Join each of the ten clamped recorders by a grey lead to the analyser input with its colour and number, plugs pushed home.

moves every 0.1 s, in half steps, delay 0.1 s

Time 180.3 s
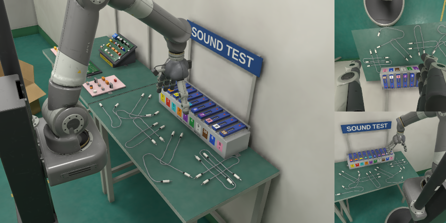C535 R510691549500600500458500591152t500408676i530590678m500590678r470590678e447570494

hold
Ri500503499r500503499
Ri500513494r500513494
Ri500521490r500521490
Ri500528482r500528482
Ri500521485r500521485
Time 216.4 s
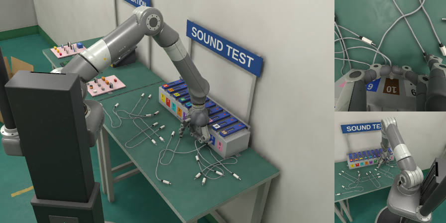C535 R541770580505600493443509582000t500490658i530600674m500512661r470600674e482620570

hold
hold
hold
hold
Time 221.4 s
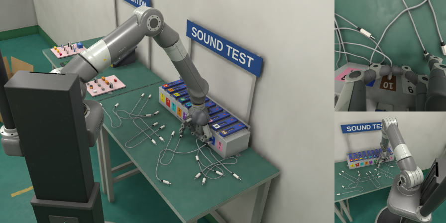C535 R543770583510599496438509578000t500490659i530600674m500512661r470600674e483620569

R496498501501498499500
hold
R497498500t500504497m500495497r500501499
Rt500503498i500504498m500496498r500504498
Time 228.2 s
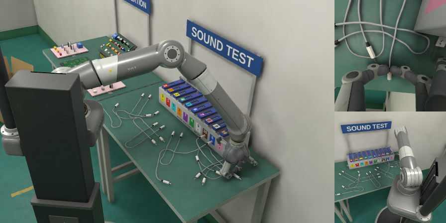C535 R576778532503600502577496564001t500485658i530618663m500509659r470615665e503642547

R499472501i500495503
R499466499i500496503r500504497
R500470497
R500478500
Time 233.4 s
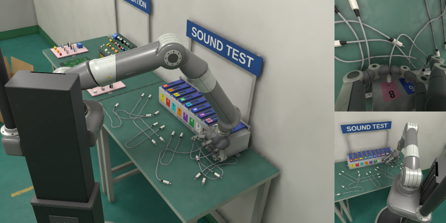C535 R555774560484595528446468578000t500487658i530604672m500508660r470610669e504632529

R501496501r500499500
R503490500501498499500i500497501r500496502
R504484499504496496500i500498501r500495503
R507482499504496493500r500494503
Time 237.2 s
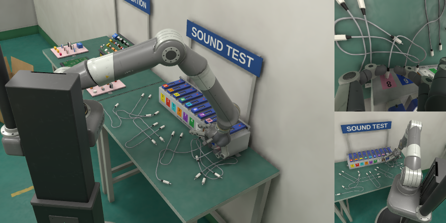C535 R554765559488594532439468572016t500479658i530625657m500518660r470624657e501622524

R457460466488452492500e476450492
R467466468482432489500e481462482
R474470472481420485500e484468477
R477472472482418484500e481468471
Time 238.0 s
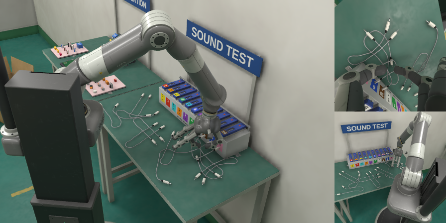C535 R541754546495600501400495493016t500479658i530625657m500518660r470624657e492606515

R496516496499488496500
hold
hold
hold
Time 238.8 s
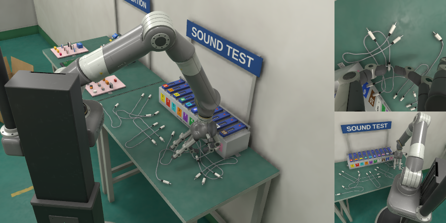C535 R540763545497600500401497485016t500479658i530625657m500518660r470625657e496612517

R496554504500500500500
R495538513
R495528518
R496522520
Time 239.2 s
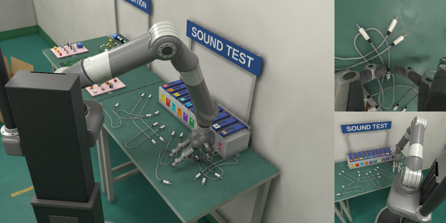C535 R539774546497600500401497485016t500479658i530625657m500518660r470625657e500619520

R497520517
R497520511
R498518507
R500514503
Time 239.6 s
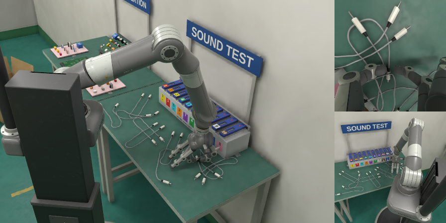C535 R539778550497600499401497485016t500479658i530625657m500518660r470625657e502623523

R500508500
hold
hold
Rt500503501m500496500
Rt500504501m500495500
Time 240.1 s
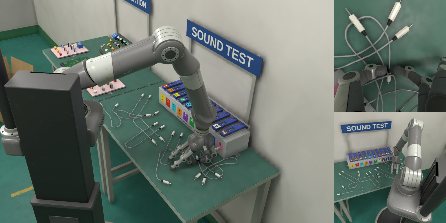C535 R539780550498600500401497485015t500480657i530625657m500518660r470625657e502623523

Rt500504501m500495500
Rt500499501m500495500
R494504500m500495500
Rm500495500
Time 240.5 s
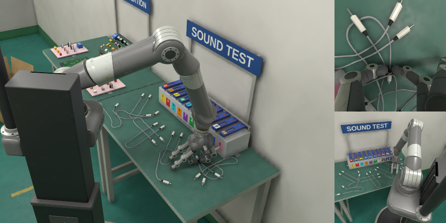C535 R539779550498600500401498485008t500482657i530625657m500513660r470625657e502623523

Rm500495500
Rm500495500
Rt500499501m500495500
Rm500498500
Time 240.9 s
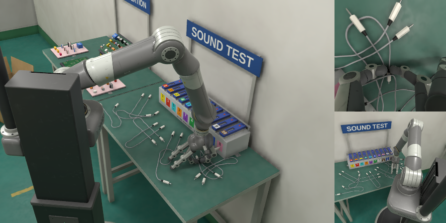C535 R539779550498600500401498485003t500481657i530625657m500507660r470625657e502623523

Rt500503500i500499501m500498498r500498502
R497502500t500504499i500495504m500496497r500495504
R497498500i500492507r500493506
R497492491i500492507r500492506
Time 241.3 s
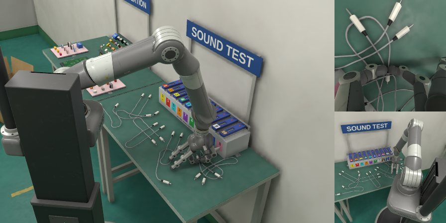C535 R539779550498600500401498485000t500482657i530622660m500504659r470622659e502623523

R499484482t500503500i500492506m500497499r500492506
R501486469i500493505r500492506
R500490462t500503499r500492505
R501484460t500503499i500494504m500496498r500492505
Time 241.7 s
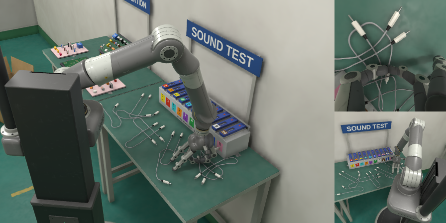C535 R539777545497600500401497485000t500483657i530612667m500504659r470613666e501621519

R503470465t500503499i500494504r500492505
R501452477i500494504
R499440493t500503499r500495503
R500450500i500497501m500495498r500495503
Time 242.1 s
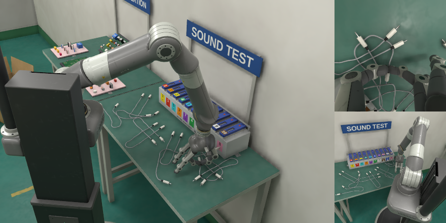C535 R539769538497600500401497485000t500484657i530607671m500504660r470604671e497613513

R499466501t500503499
R499484499
Rt500503499i500496502
hold
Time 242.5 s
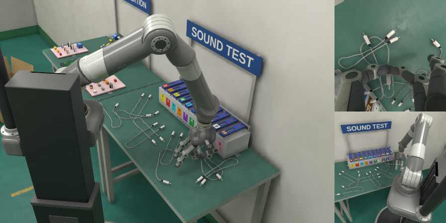C535 R539762538497600500401497485000t500484658i530604672m500504660r470600674e495610513

R501500501
hold
R501500501500502500500
R503496506500514500500
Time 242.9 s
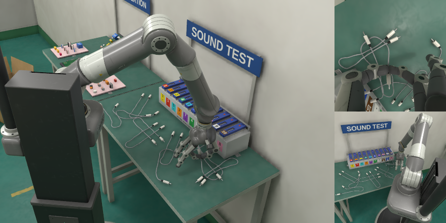C535 R539762539497600500401497485000t500484658i530600674m500504660r470600674e495610513

R507492513500530500500
R509488522501548499500
R512488527500564497500
R516486532500572497500
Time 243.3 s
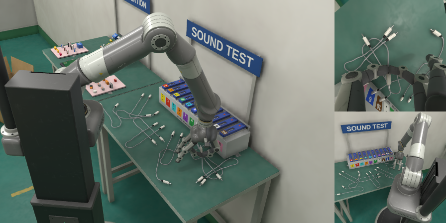C535 R541761542498600501401498514000t500484658i530600674m500504660r470600674e494609518

R516484535500574497500
R519484535499572499500
R521486535499570499500
R526492536499558499500
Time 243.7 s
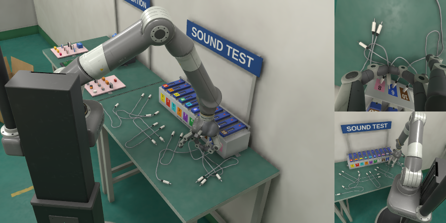C535 R545757550500600501424499565000t500484658i530600674m500504660r470600674e492607528

R533498535500542497500
R530504527501522499500
R523506516500508500500
R514504509
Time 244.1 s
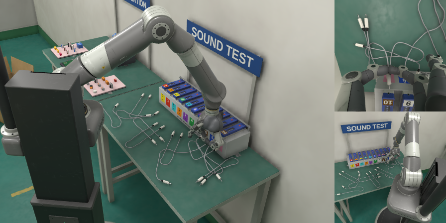C535 R551757556501600501444500583000t500484658i530600674m500504660r470600674e494611534

hold
hold
hold
hold
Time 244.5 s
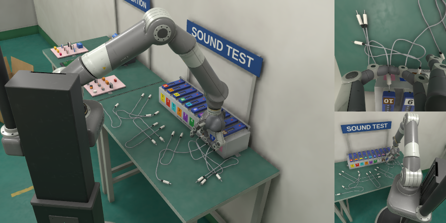C535 R553758557501600500444500583000t500484658i530600674m500504660r470600674e494611534

hold
R501490499493498510500
R503482497485496519500
R504484502484496523500
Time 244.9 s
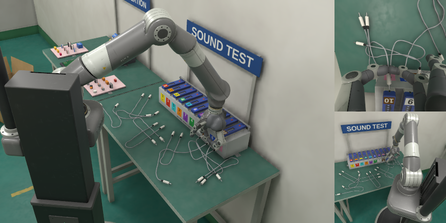C535 R553756556494600495443501582000t500484658i530600674m500504660r470600674e495613536

R504488502485496522500
R504494502
R506502503497500503500
R503504503499500501500
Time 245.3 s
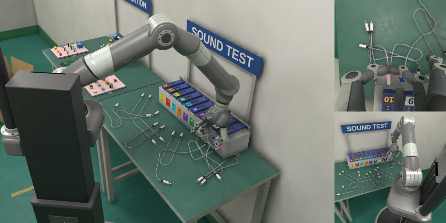C535 R554754557484598489442500581000t500484658i530600674m500504660r470600674e497619540

R504504504
R506504503
R506504503500500497500
R503502503507502490500
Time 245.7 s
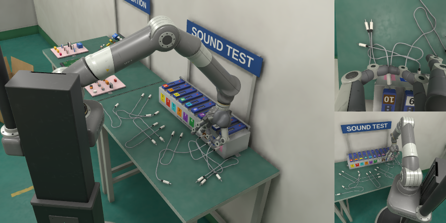C535 R555755557484598488442500581000t500484658i530600674m500504660r470600674e497620540

R501498501513504482500
R501494499515502478500
R500494500515500478500
R501498501512500486500
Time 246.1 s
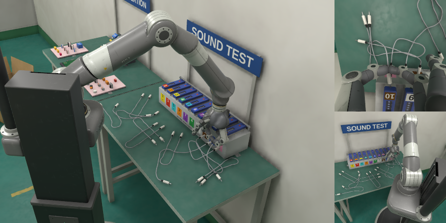C535 R555755558499600498443501582000t500484658i530600674m500504660r470600674e494612535

hold
R501498501
hold
hold
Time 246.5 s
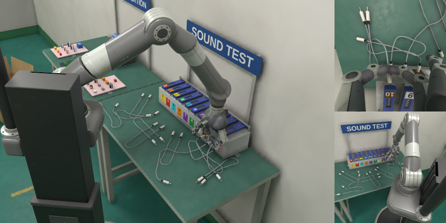C535 R555755558501600501443500582000t500484658i530600674m500504660r470600674e494611533

R503492506500498497500
R504488510502496496500
R504486513502494496500
R502488511504494496500
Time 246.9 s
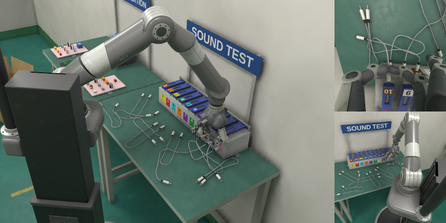C535 R555753559504600502441501581000t500484658i530600674m500505661r470600674e493609533

R504492510504494496500
R505494509503492497500
R507496510
R510496510501496499500
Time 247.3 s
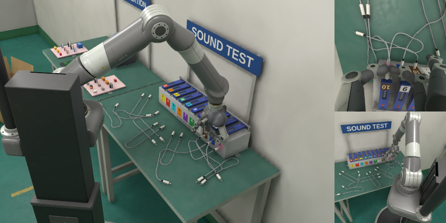C535 R556752561505600504438500578000t500483659i530600674m500505661r470600674e492608532

R514496512
R514496512
R512496510
R512498510
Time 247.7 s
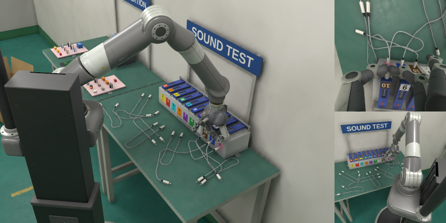C535 R556752561505600505437500578000t500483659i530600674m500505661r470600674e493609532

hold
hold
R504498504499498499500
R497498500
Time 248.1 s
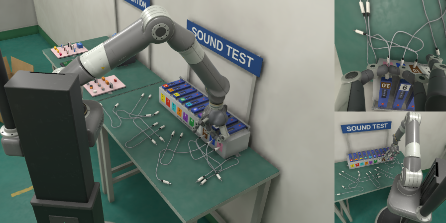C535 R556752561506600504437500578000t500483659i530600674m500505661r470600674e492609532

R496498498
hold
Ri500501499r500501499
R499500499i500502499m500494497r500502499
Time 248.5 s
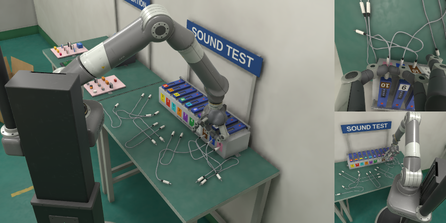C535 R556752561506600504437500578000t500483659i530600674m500505661r470600674e492608532

Rt500505497r500503499
hold
Rr500501499
Rt500503498i500506497m500499498r500505497
Rt500499499i500515490m500507499r500515490
Rt500497499i500518488m500513500r500519487
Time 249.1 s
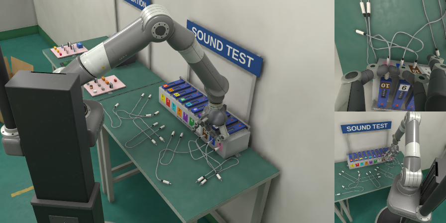C535 R556752561506600504437500578000t500483659i530605671m500505660r470605671e492608532

Rt500496500i500515489m500513500r500516489
Rt500496500i500510492r500510492
Rt500498500
Ri500503497
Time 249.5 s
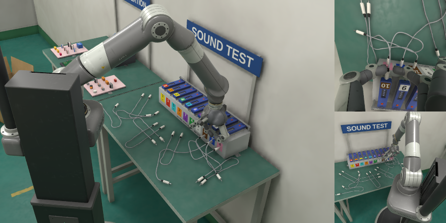C535 R556752561506600504437500578015t500480658i530622659m500518660r470624658e492608532

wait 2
Ri500504497
hold
R497494500i500503498
R490480495
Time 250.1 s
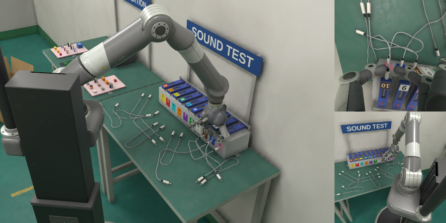C535 R556751561506600504437500578016t500479658i530625657m500518660r470624658e492608532

R481466485500502500500
R462464467500512500500
R447470449501526499500
R442480431500550497500
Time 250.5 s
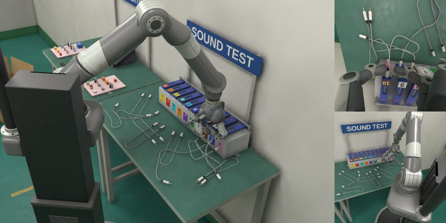C535 R550745556507600504442501582016t500479658i530624658m500518660r470624658e485598529

R445490420497574497500
R448496417496584496500
R448496415494586497500
R448494412494586497500
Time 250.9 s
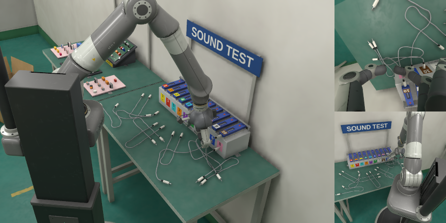C535 R537743538511599498495503600016t500479658i530624658m500518660r470624657e476590532

R448494412493588498500
R448496415494588500500
R451500415493586501500
R455516419493578501500
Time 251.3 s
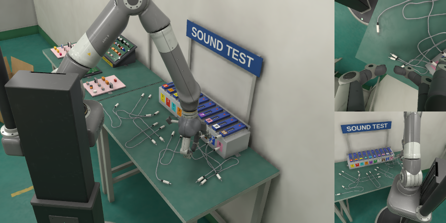C535 R525742519507599488559506581016t500479658i530624658m500518660r470624657e472588537

R459540429494570503500
R471574448494552503500
R481598465496532501500
R488600478499522501500
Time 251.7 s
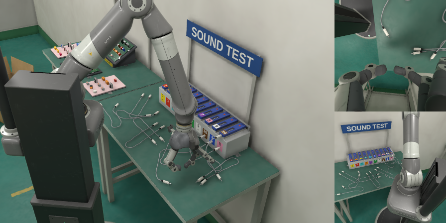C535 R517753505499598482589509544016t500479658i530624658m500518660r470624657e483598538

R489584483499516501500
R493564490499508499500
R497548500
R500536503
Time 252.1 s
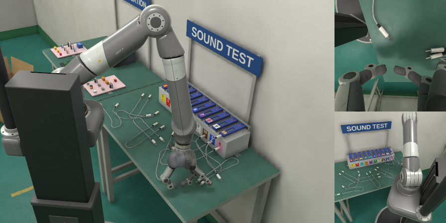C535 R515771502496598481593510535016t500479658i530624658m500518660r470624657e493611536

R500526500
R500512500
R501504499i500501499
R509504492
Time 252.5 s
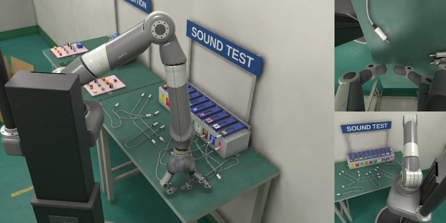C535 R515775502498598482593508535016t500479658i530625657m500518660r470624657e495613534

R515502484498500504500
R518502478i500501499
R518504478i500501499
R516504479i500501499
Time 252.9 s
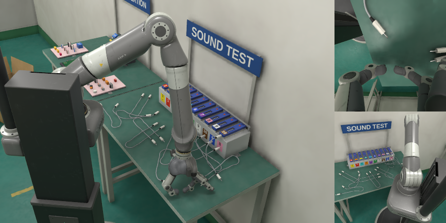C535 R518775498498598483593508536016t500479658i530627655m500518660r470624657e496614531

R513500482
R506500489
Ri500498501
hold
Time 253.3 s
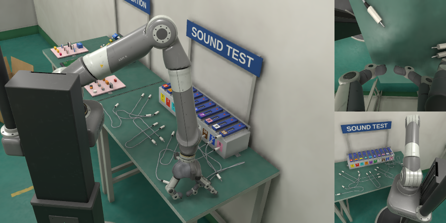C535 R520775495496598482593510535016t500479658i530627655m500518660r470624657e497615531

hold
Ri500505495
hold
R500496500
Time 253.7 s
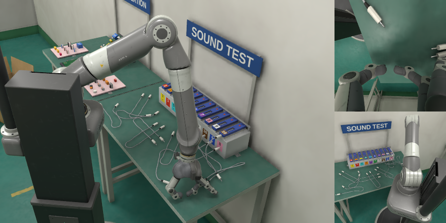C535 R521775495496598482593510535016t500479658i530623659m500518660r470624657e497615531

R500476500i500504497
R503454503500504500500i500502498
R516442518503520497500i500500499
R533442535506542497500i500499501e473470530
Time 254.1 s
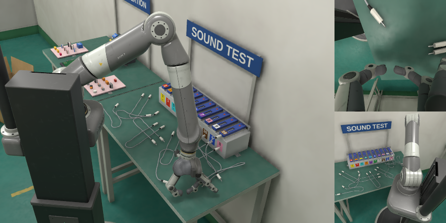C535 R521768496496598482594510532016t500479658i530626656m500518660r470624657e492608533

R552448553509564495500e479484542
R566452567510578490500e483494546
R569454575510584490500
R569454575509584489500
